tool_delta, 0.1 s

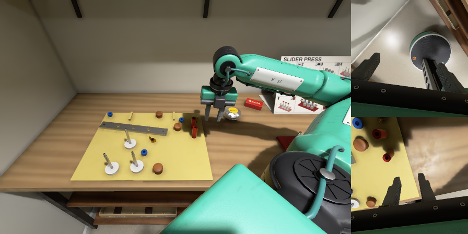R 141 366 410, -1 100 1, 100 1 -10, 34. L -460 200 -60, 0 100 -1, 80 1 61, 110. Base. Head -37 42. Camera 529, 0 66 75, 100 0 0

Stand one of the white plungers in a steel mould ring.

R481448499500500492500 L500500500500500500500 B500500500 E501500
